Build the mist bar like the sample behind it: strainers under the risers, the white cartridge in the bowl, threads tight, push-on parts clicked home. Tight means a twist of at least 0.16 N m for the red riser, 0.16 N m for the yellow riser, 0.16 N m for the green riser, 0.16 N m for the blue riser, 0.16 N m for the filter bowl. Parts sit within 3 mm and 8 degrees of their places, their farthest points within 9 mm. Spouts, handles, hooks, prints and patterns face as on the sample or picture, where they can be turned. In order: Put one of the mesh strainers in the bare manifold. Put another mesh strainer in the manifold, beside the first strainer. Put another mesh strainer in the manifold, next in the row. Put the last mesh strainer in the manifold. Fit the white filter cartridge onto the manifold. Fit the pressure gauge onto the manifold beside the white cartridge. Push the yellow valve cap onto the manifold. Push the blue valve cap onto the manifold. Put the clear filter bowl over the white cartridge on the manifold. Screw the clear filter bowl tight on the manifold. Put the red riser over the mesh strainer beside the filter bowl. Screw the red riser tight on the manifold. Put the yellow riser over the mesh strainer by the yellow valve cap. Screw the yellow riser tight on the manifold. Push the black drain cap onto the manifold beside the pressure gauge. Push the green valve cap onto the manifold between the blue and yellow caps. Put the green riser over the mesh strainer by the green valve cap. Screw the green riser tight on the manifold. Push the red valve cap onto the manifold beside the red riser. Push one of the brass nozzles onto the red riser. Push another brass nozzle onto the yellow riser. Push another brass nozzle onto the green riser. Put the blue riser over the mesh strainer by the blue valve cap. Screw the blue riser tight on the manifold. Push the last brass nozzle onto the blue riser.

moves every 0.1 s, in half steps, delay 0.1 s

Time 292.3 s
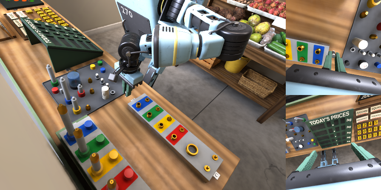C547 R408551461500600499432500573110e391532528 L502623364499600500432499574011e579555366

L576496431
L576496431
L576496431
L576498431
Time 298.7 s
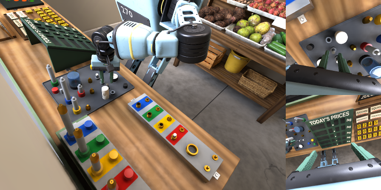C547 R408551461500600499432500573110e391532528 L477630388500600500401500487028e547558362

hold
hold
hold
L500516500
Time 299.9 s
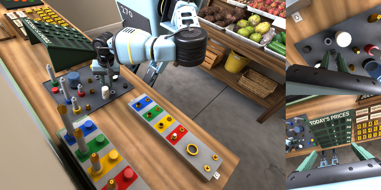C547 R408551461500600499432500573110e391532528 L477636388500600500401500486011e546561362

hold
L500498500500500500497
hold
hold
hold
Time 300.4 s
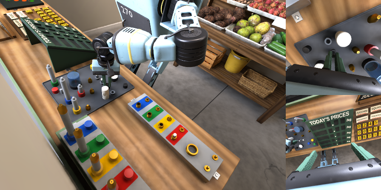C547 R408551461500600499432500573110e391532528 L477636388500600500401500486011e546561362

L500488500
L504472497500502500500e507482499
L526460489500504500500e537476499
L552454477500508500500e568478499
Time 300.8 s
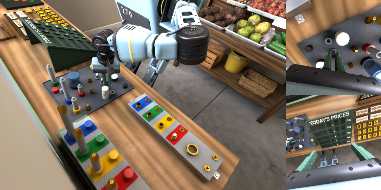C547 R408552461500600500432500573110e390532528 L479631387500600500401500488011e550558362

L576458462500512500500e590484504
L591472454501514498500
L591476445500514500500
L591480441500516500500
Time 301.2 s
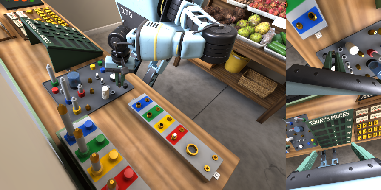C547 R408551461500600499432500573110e390532528 L494624379499600500400499496011e566556363

L588484437501516498500
L584486433501516498500
L580490427500516500500
L576492422498516499500
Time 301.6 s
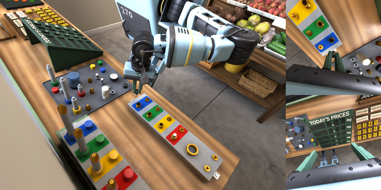C547 R408551461500600499432500573110e390532528 L515621363499600500400499509011e592561371

L573492418498516499500
L568494416499516497500
L564498411501514498500
L557504415500514500500
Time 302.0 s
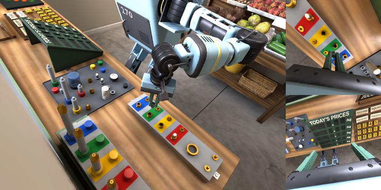C547 R408551461500600499432500573110e390532528 L530619345499600500402499521011e601563376

L543512434498512499500
L525518456498508499500
L508516480
L501512494
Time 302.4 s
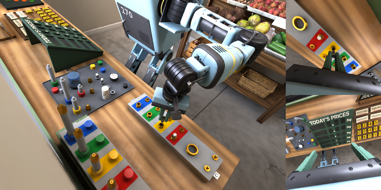C547 R408551461500600499432500573110e390532528 L536622335499600500404499526011e601564377

L500508500
L499506502
hold
hold
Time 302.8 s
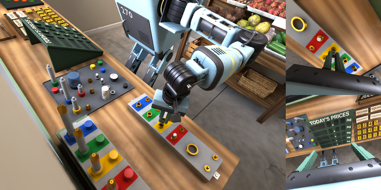C547 R408551461500600499432500573110e390532528 L536624335499600500404499526011e601564377

L500500500
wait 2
L500502500
L499506502
L499508502
L500508500
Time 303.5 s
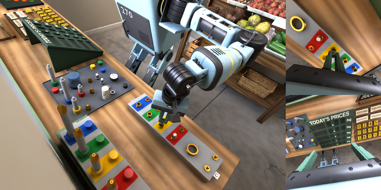C547 R408551461500600499432500573110e390532528 L536625335499600500404499526011e601564377

L500510500
L500512500
L500516500
L500516500
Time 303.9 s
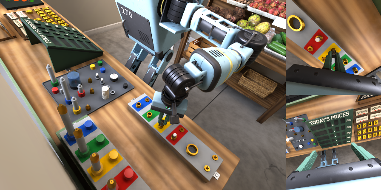C547 R408551461500600499432500573110e390532528 L536627335499600500404499526011e601564377

L500514500e499496497
L500510500e498494499
hold
L499504502
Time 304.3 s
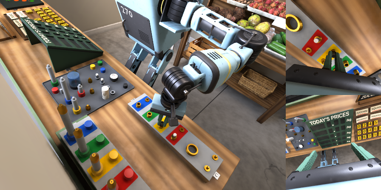C547 R408551461499600499432500573110e391532528 L536629335499600500404499526011e601563376

hold
L500500500
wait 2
L500500500500500500511
hold
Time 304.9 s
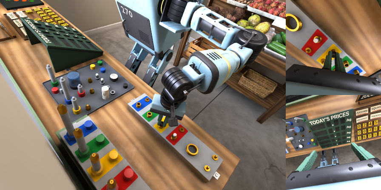C547 R408551461500600499432500573110e391532528 L536630335499600500404499526012e601563376

hold
hold
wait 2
L500486500
L498472504
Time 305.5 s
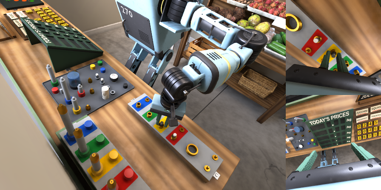C547 R408551461500600499432500573110e391532528 L536629335499600500404499526022e601563376

L490464520500498500500
L476464542500494500506
L460476565500490500500
L446494583500488500500
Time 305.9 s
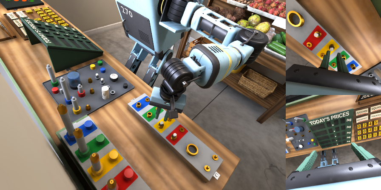C547 R408551461500600499432500573110e391532528 L533622341499600500403499523028e601563377

L439506588500486500500
Re501500498 L434508585500486500500e464488477
L430508583502486501500e448484471
L427506582502486501500e442482468
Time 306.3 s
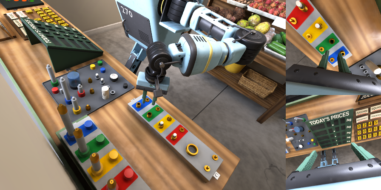C547 R408551461500600499432500573110e391532528 L521623358500600499401500515028e596562374

L424506578502486501500
L421506574502486501500
L417508570502486501500
L413508565500486500500e395486473
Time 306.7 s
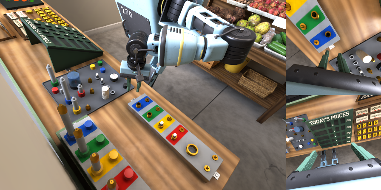C547 R408551461500600499432500573110e391532528 L503624376500600500400500503028e575558365

L411508560500486500500e388486481
L408510556500486500500e387490489
L406512553502486501500e385496497
L411514547502488501500e392500505
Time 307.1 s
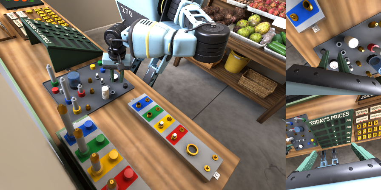C547 R408551461499600499432500573110e391531528 L486626388500600500400500494028e557556362

L431514534499490502500
L453512521499494502500
L479514510
L493510501
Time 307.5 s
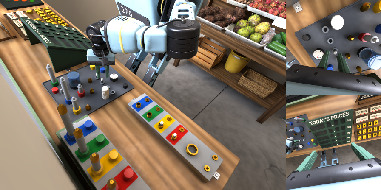C547 R408551461500600499432500573110e391532528 L470629396500600500401500487028e538557363

L500508500
L500506500
hold
hold
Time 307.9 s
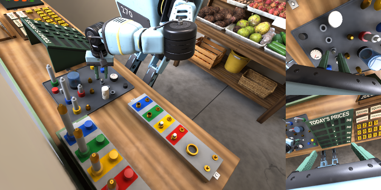C547 R408551461500600499432500573110e391532528 L469631396500600500401500487028e537558364

hold
L500516500
L500530500
L502528501
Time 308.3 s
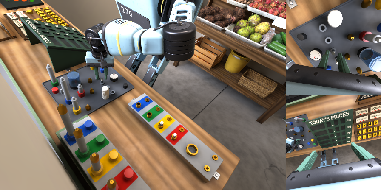C547 R408551461500600499432500573110e391532528 L469634396500600501401500487028e537559364

L500514500
L500504500
L500502500
L500502500500500500482
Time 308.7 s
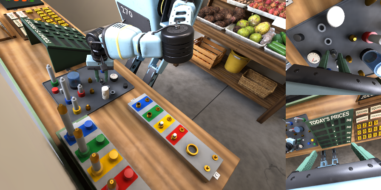C547 R408551461500600499432500573110e391532528 L470636396500600500401500487028e536560364

hold
hold
hold
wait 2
L500488500
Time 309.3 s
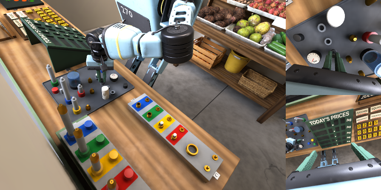C547 R408551461500600499432500573110e391532528 L470636396500600500401500487011e536561364

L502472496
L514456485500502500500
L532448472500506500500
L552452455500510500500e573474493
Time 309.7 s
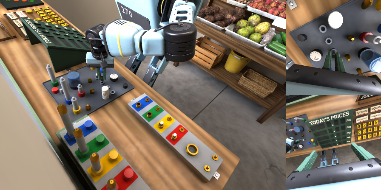C547 R408551461500600499432500573110e390532528 L472630394500600500401500488011e542557363

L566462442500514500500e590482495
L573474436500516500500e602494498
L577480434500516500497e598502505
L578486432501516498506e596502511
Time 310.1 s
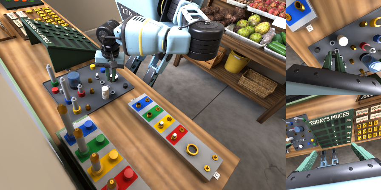C547 R408551461500600499432500573110e391532528 L486622381499600500400499499012e563555363

L578490432499516497500
L576492431498516499508
L576494431500516500500
L578496432500516500500
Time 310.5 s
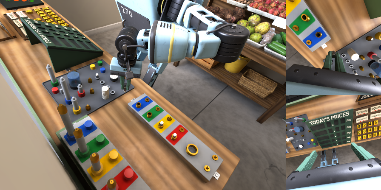C547 R408551461500600499432500573110e391532528 L500620369499600500400499509011e577556365

L578498432498516499500
L575502433498516499500
L570506437500514500500
L553514453501510498500
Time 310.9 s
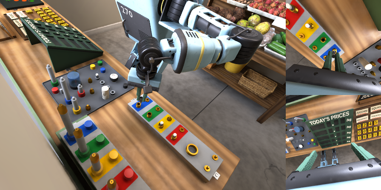C547 R408551461500600499432500573110e391532528 L517619354499600500402499521011e592560371

L532518472499506497500
L514518487498504499500
L502514496
hold
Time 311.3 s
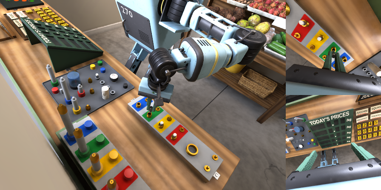C547 R408551461500600499432500573110e390532528 L525623347499600500404499526011e597562374

L499506502
hold
L500502500
hold
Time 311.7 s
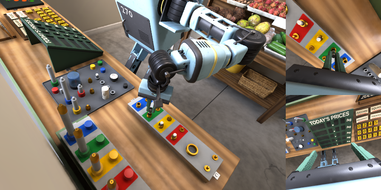C547 R408551461500600499432500573110e391532528 L525624347499600500404499526011e597562374

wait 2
L499502502
L499504502
L500506500
L500508500
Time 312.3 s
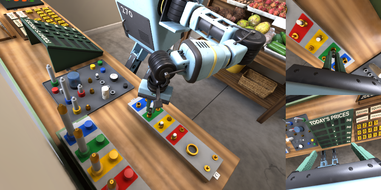C547 R408551461500600499432500573110e391532528 L525625347499600500404499526011e597562374

L500510500
L500512500
L500514500
L500516500
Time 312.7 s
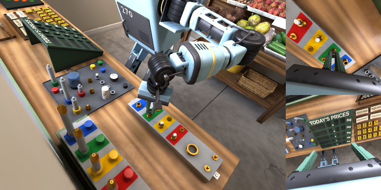C547 R408551461500600499432500573110e391532528 L525627347499600500404499526011e597563374

L500514500
L500510500
hold
L500502500
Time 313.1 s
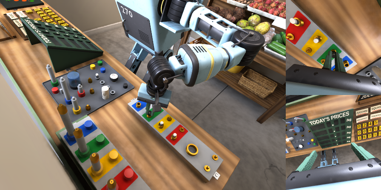C547 R408551461500600499432500573110e391532528 L525630347499600500404499526011e597563374

hold
hold
hold
L500500500500500500511
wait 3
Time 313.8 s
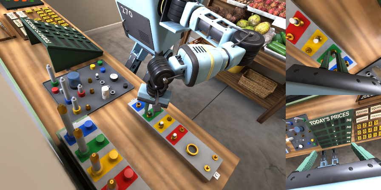C547 R408551461500600499432500573110e391532528 L525630347499600500404499526022e597563374

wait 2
L500488500
L497474501
L489456508
L479448519500502500506
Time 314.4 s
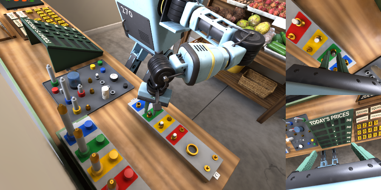C547 R408551461500600499432500573110e391532528 L525626347499600500403499526022e597562374

L458464539500506500500e476484485
L438488556500508500500e454482476
L425502567500508500500e440484472
L423508571500508500500e436486472
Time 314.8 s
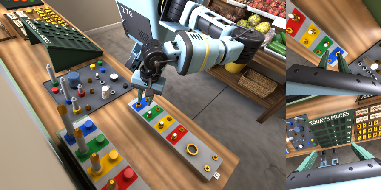C547 R408551461500600499432500573110e390532528 L514620357499600500405499530028e588559369

L423510571502510501500e424486472
L424512569502510501500e416488475
L424510569500508500500e413492478
L423510571500508500500e408490482
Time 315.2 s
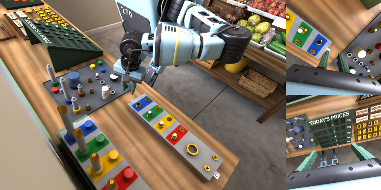C547 R408551461500600499432500573110e391532528 L498622372500600500407500537028e571556364

L421512570502510501500e408492487
L422510568502510501500e403496493
L424512569500508500500e400500498
L424514569500508500500e398498506
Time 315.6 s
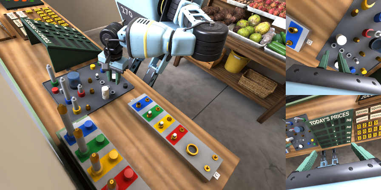C547 R408552461500600500432500573110e390532528 L481625387500600500410500543028e550555362

L424514569499508502500
L427514564501508503500
L448518550502506501500
L467514530500504500500
